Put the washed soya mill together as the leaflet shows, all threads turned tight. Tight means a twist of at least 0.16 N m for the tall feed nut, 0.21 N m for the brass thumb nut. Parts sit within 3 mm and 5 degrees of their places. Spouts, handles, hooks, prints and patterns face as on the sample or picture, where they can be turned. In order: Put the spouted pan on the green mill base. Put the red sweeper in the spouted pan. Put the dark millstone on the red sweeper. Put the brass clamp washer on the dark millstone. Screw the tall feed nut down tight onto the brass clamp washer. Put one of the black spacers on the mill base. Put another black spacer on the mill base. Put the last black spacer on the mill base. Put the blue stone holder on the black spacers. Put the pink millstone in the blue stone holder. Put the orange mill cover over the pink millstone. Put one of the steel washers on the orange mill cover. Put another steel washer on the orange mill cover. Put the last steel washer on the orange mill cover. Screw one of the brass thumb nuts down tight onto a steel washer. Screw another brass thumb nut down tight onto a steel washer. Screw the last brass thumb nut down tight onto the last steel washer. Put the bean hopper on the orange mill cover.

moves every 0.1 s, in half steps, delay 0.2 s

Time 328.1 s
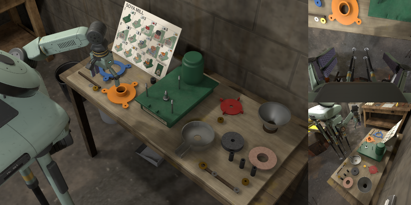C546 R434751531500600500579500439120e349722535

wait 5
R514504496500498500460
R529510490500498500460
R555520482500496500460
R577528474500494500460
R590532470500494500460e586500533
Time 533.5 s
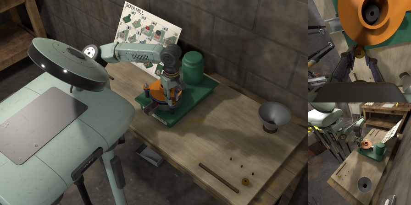C546 R505774522501600499590500544027e421735551

R496500505503616500500e497496498
R496500505503616500500e497496498
R498500503503616500500e495492496
R499500504503616500500e497496498
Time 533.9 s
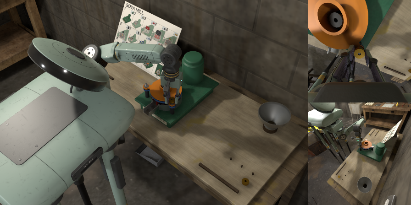C546 R505774522500600499591499458027e421735551

R499500504502616501500e503504502
R499500504502618501500
R499500504501608498500e519548518
R500500503501566498500
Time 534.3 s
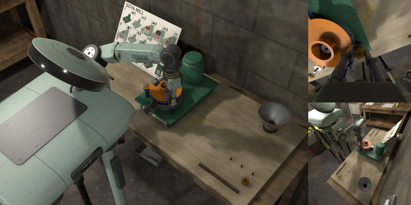C546 R504774522500600500524500403027e422735551

R500500503503524500500
hold
hold
R500500503500450500510
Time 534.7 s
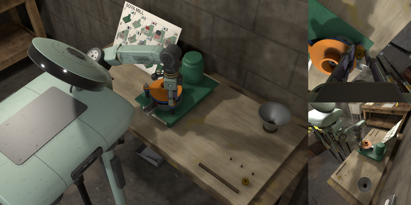C546 R504774522500600500483500401027e424742554

R500500503500400500508
R500500503500382500500e471434472
R500500500500382500500
R500498500500382500500
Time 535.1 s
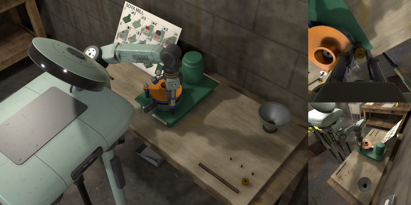C546 R504774522500600500530500405035e422737552

R500498500500382500500e488468483
R500500500500380500500e498498499
R500502500500382500500e498506503
R500500500500380500500e499504502
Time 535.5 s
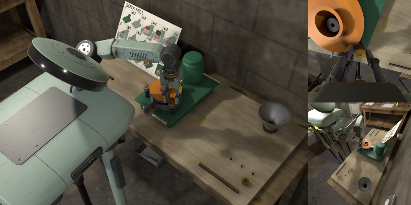C546 R504774522500600500593500464035e418725546

R498498499500382500500e497496498
R500500500500382500500e498498499
R500500500500382500500e497500500
R500500500500382500500e499502502
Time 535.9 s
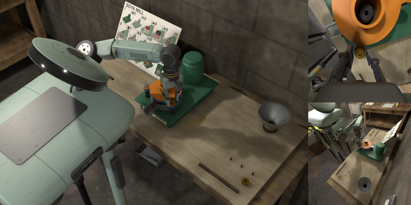C546 R504774522500600500586500551035e418725546

R500500500500382500500e497496498
R500500500500384500500e497500500
R500500500500380500500e502506504
R500500500500382500500e499502502
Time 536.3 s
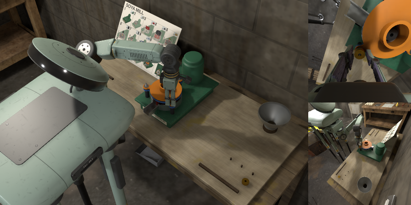C546 R504774522500600500514500599035e418725546

R500500500500382500500e497500500
R500500500500384500500e498498499
R500500500500380500500e499502502
R500500500500382500500e502506504
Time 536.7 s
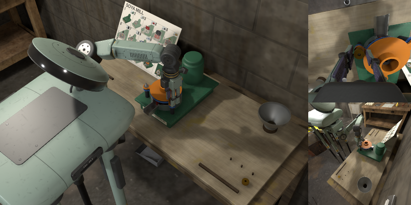C546 R504774522500600500431500573035e418725546

R500500500500384500500e500500500
R500500500500382500500e498492496
R500500500500398500465e499506504
R500500500500480500500e509538520
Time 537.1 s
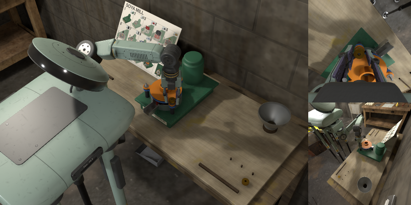C546 R504774522500600500400500492035e418726546

R500502500500570500500
R498502499500612500500e515548522
R497502498500620500500e510530513
R497502498502620501500e505508504
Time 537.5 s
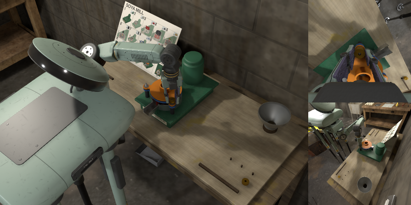C546 R505774522501600501400501497029e420732550

R497500498502618501500e501496498
R496500499500620503500e497492498
R497500500500618503500e500498500
R497500500502620501500e500496497
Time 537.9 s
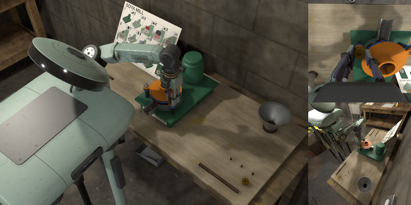C546 R505774522501600500435501576027e421735551

R497500500502620501500e500494497
R497500500502618501500e502502501
R497500500503620500500e502502501
R497500500503620500500e498496499
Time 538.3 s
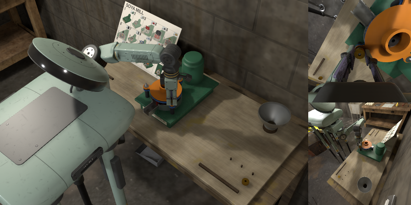C546 R505774522501600499519501598027e421735551

R497500500503620500500e500500500
R497500500503620500500e498498499
R497500500503622500500e495492496
R497500500503620500500e494490495
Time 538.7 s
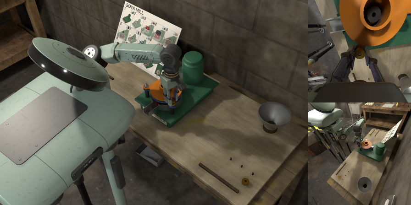C546 R505774522500600499589500546027e421736551

R497500500501620498500e498500499
R497500500500618500500e500506503
R497500500500620500500e497500500
R497500500500622500500e497496498
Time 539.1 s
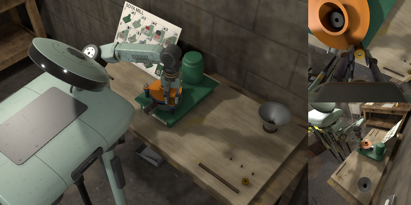C546 R505774522500600500592500460027e421735551

R496500499500622500500e500508503
R496500499500620500500
R496500499500612500500e507520508
R497500500500568500500e495492496
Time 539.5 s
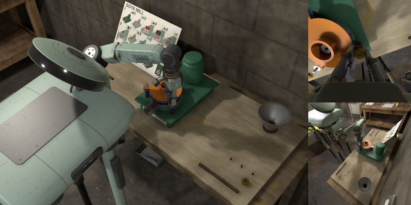C546 R505774522500600500525500403027e422736551

R497500500500526500500
hold
hold
R500500500500500500500
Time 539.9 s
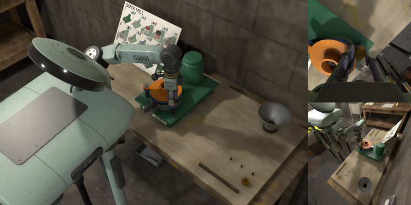C546 R505774522500600500484500401027e423738552

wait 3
R497500500500452500510
R497500500500402500508
R497498500500384500500e474434469
R498500499500380500500e478440470
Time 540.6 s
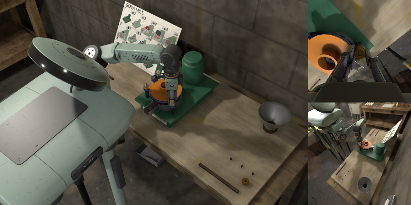C546 R504774522500600500509500400031e422736551

R500500500500384500500e491474485
R500500500498384499500e500498497
R502500501498382499500e499504502
R500500500500382500500e502506504
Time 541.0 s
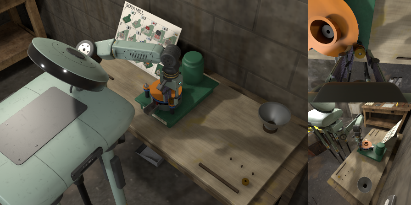C546 R504774522500600500583500444035e418725546

R500500500500380500500e498498499
R500500500500382500500e498498499
R500500500500382500500e500506503
R500500500498382499500e500506503
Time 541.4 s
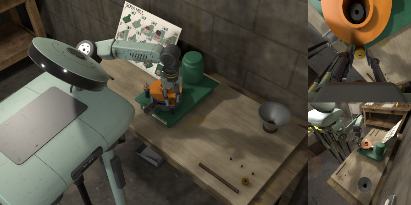C546 R504774522500600500595500531035e418725546

R500500500498380499500e498494496
R500500500500380500500e500494497
R500500500500384500500e503504502
R501500498500382500500e500504503
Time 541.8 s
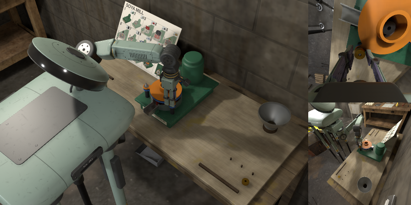C546 R504774522501600500536500593035e417725546

R500500500500384500500e502502501
R500500500500380500500e500494497
R500500500498382499500e498498499
R500500500498382499500e502508504
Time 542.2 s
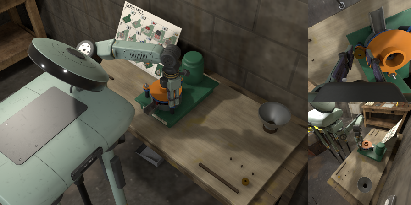C546 R504774522500600501449500586035e418726546

R500500500500380500500e503504502
R500500500500382500500e501492496
R501500498500382500500e500494497
R500500500500400500465e505514509
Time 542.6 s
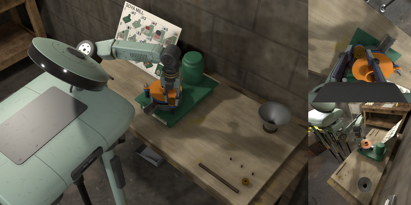C546 R504774522500600501401500514035e418726547

R500500500500482500500e513542523
R500500500500570500500
R500500500500610500500e516540518
R500500500500618500500e508520509
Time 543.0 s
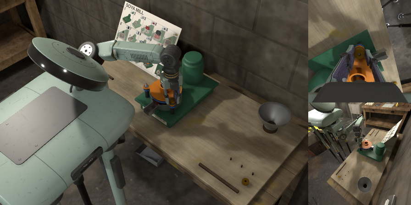C546 R504774522501600501403501477028e419729548

R501500498500618500500e505510504
R501500498500620500500e500500500
R500500497500620500500e498498499
R500500497502618501500e500504503
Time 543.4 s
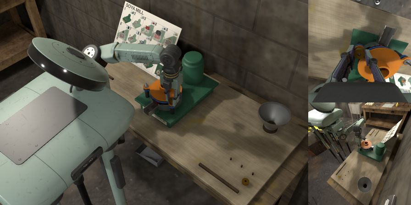C546 R504774522501600500420500560027e421735551

R500500497502618501500e502500501
R500500497502618501500e498496499
R500500497502620501500e498490496
R500500497502618501500e500498500
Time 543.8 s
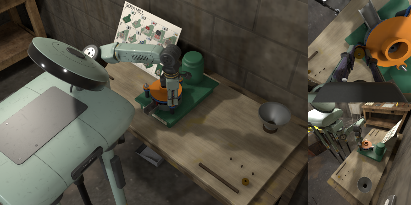C546 R505774522501600500498500600027e421736551

R498500496500616500500e498496499
R497500498500616500500e497496498
R497500498502620501500e502502501
R497500498502618501500e502502501
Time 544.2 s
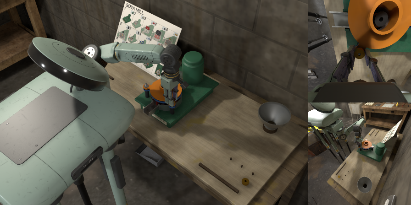C546 R505774522501600500577499564027e421735551

R497500498500616500500e497496498
R497500498500618500500e498500499
R497500498502618501500e502504501
R498500499502618501500e500498500
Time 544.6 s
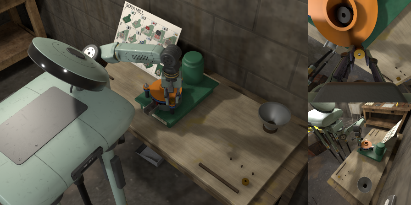C546 R505774522501600500598499480027e421735551

R497500500502616501500e498496499
R497500500502618501500e503504502
R497500500502616501500
R497500500502608501500e509518507
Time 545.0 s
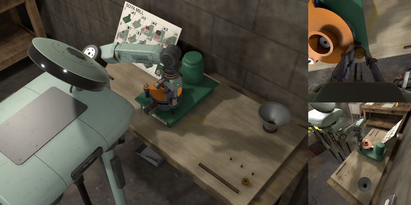C546 R505774522501600500545500411027e421736551

R497500500502568501500e498492496
R500500500502522501500
hold
R500500500500500500500
